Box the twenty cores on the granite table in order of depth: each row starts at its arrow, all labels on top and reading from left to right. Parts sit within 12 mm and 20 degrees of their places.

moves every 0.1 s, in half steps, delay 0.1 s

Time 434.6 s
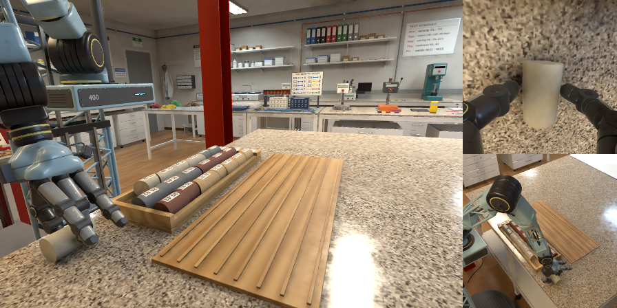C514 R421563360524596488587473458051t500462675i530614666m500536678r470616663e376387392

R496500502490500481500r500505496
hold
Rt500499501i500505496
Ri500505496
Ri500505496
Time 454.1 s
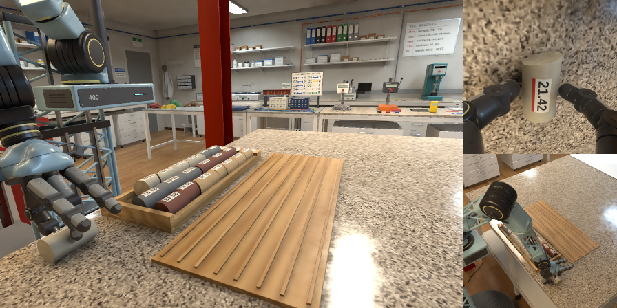C514 R419562358531594485585466459046t500464676i530624657m500533678r470625657e365388391

Rt500505500m500500499
Rt500507498i500498502m500485496r500498501
Rt500516494i500493506m500469489r500495504
Rt500525490i500493506m500457481r500492506
Ri500492506m500459482r500492506
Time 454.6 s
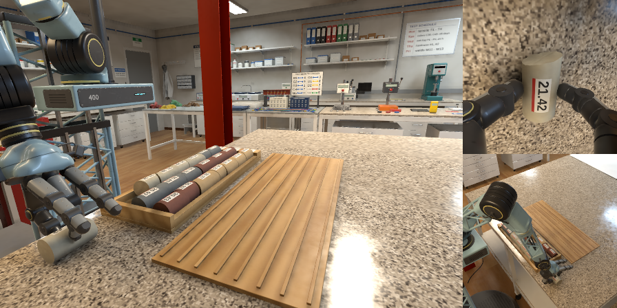C514 R420561358531594485585466460039t500468676i530621660m500530678r470622659e365388391

Rt500526490i500492506m500459482r500492506
Ri500492506r500492506
Ri500492505r500492505
Ri500492505r500492505
Ri500492505r500492505
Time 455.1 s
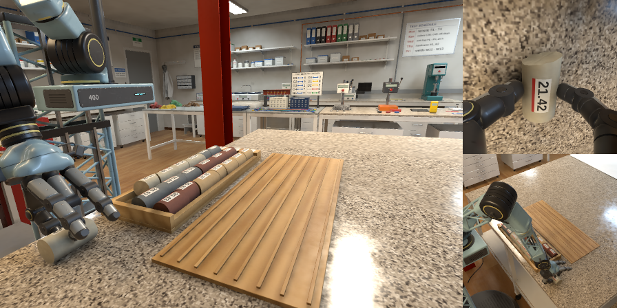C514 R420562358531594485585466460038t500469675i530609669m500530678r470609668e365388391

R499494502i500492505r500492505
R499484502i500492505r500492505
R500464500i500494503r500492504
R502444504
R507426522
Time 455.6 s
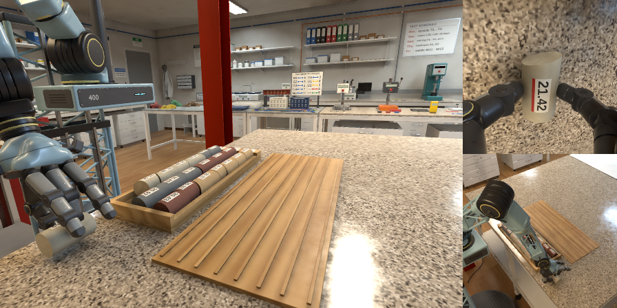C514 R419557358531594485585466459038t500469675i530598675m500530678r470598675e364386393

R515422547i500498500r500498501
R525438572505500507500
R531464587507500514500i500498501
R534486587510500519500e589464544
R532498583512500520500e579478531
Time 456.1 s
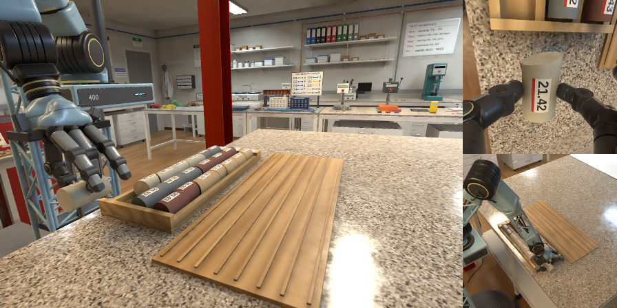C514 R424543374525596488587472459038t500469675i530596676m500530678r470595676e369371408

R529504580512500523500e571490521
R531506584510500522500e573494523
R532506585510500519500
R524504570505500512500
R515504547503500505500
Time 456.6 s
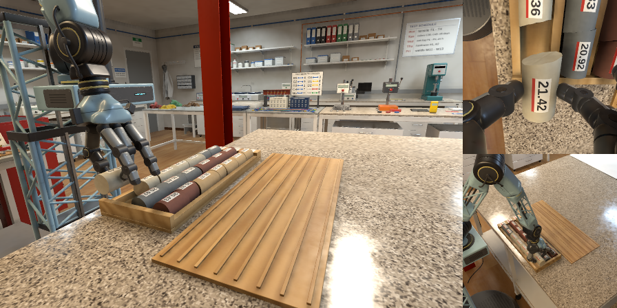C514 R431544395508600496590491457038t500469675i530595676m500530678r470595676e388367416

R507502522
hold
R498498499
hold
R500500503
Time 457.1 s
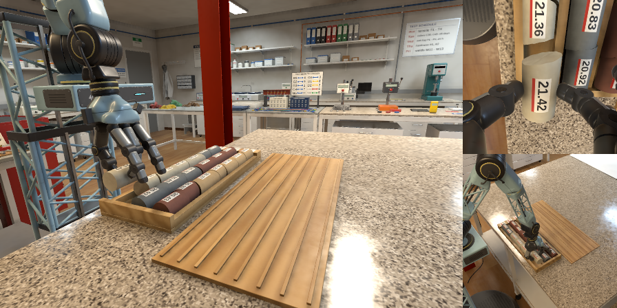C514 R433545399507600497590493457038t500469675i530595676m500530678r470595676e394367418

R502508510
R507520516502498501500
R507536516
R503544508
R502542504
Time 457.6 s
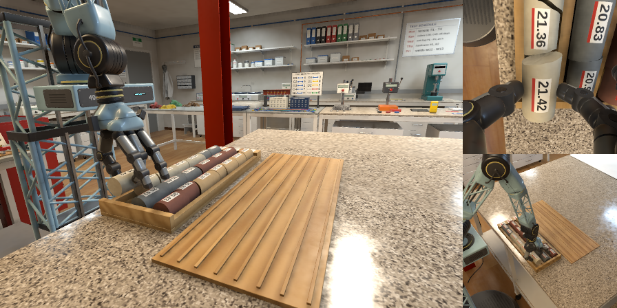C514 R433551402506600498590493457038t500469675i530595676m500530678r470595676e400369417

R502536501499500502500
R499526502
R499518502
R497510503
hold
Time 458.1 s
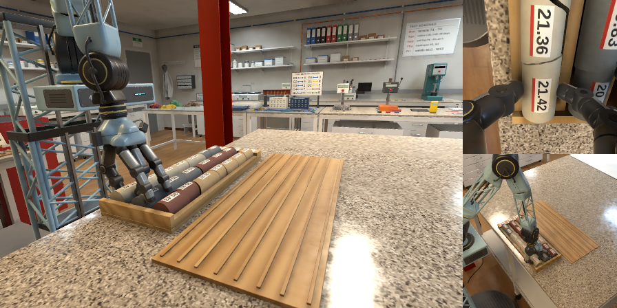C514 R434558402506600497590493457038t500469675i530598675m500530678r470598675e414375416

hold
hold
R500498500500500500500
hold
hold
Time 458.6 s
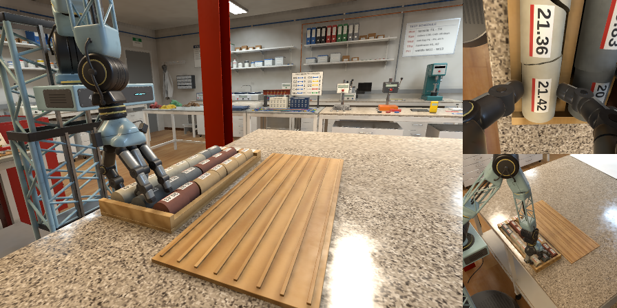C514 R434559402507600496590492457038t500469675i530597675m500530678r470597675e416376417

hold
R499500502t500516495i500498501m500474492r500498501
Rt500503499i500499500m500495499r500499500
Rt500499500i500499500m500501500r500499500
Ri500499500r500499500
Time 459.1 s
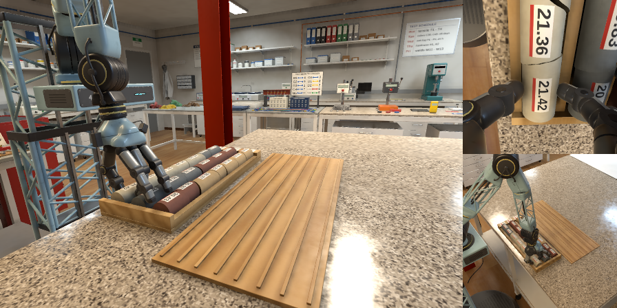C514 R434559402507600496590492457039t500468675i530597675m500531679r470597675e416376417

Rt500499500
Rt500499500i500500501m500500499r500500501
R500498500t500499500i500499501
R499488502502500501500t500499500i500499501r500499501
R497472503m500499500
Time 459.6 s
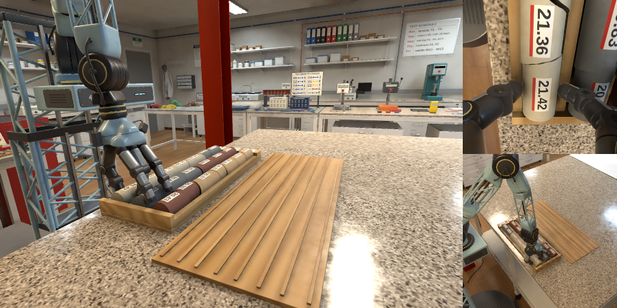C514 R434558402507600497590493457043t500467676i530598675m500533678r470598675e415375417

R497452500502500501500r500499500
R500446500i500512493r500513493
R500454500i500517490r500517490
R500472500t500499500i500516490r500516490
R501488498i500516489m500501500r500513490
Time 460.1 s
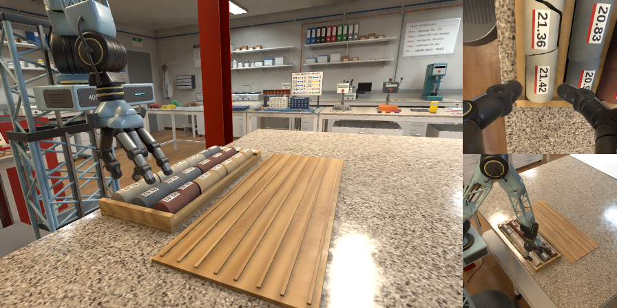C514 R433547402506600497590494457042t500466676i530609669m500532678r470609669e400368418

Ri500512490r500512490
R500500500i500509492r500510492
hold
R500494500t500497500i500505496m500503500
R500478497t500493500i500505496m500507500r500501499
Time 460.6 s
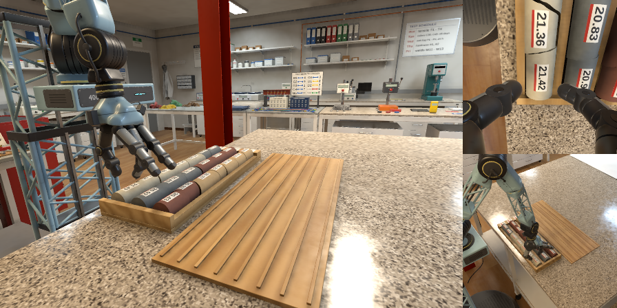C514 R433546402506600497590494457044t500465676i530619662m500533678r470624657e397367418

R496458489t500490500m500510500
R487440473500500503500t500488500i500504497m500511500e435470526
R479432453t500487500m500512500e439468535
R475436431502500504500t500487500m500512500e448474530
R466446413t500489500m500511500e448488511
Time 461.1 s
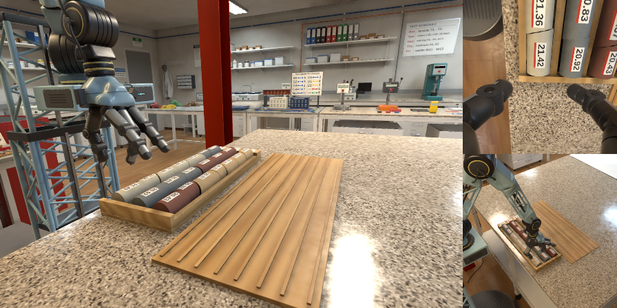C514 R431533395504600497590495457071t500452676i530624658m500547678r470624657e385362424

R458458401503502505500t500492500m500507500
R455466396503502505500
R458472398503500505500
R461476407
R469482429
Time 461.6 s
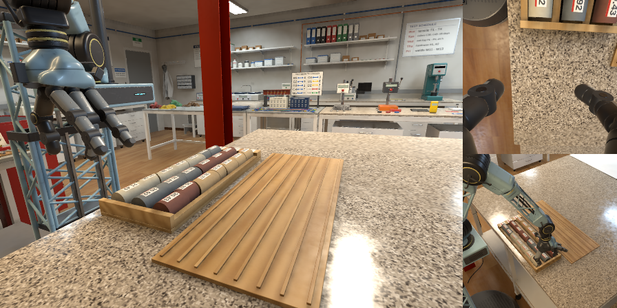C514 R421523370501600500590500457089t500443676i530624658m500555678r470625657e373362422

R479490453
R491496477499500502500
hold
hold
hold
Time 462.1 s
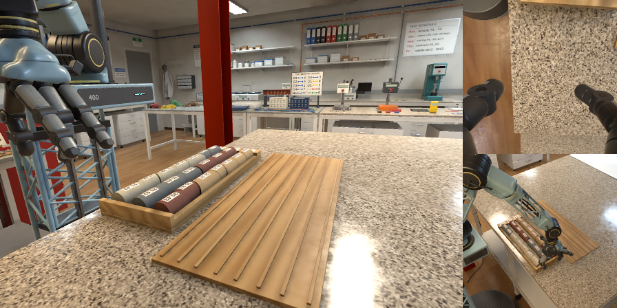C514 R417522362500600500590500457089t500443676i530624658m500555678r470625657e370364419

hold
hold
hold
hold
hold
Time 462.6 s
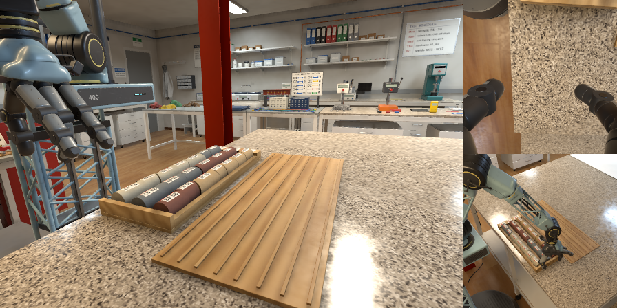C514 R417521362500600500590500457089t500443676i530624658m500555678r470625657e370363419

hold
hold
hold
hold
hold
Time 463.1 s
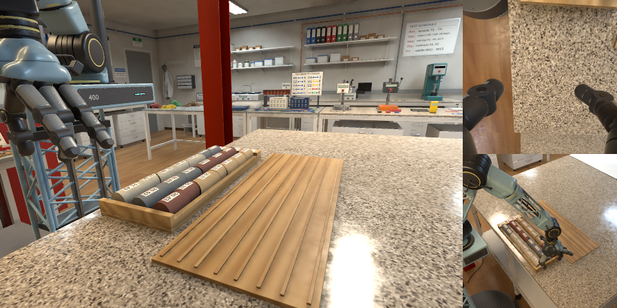C514 R417521362500600500590500457089t500443676i530624658m500555678r470625657e370363419

done
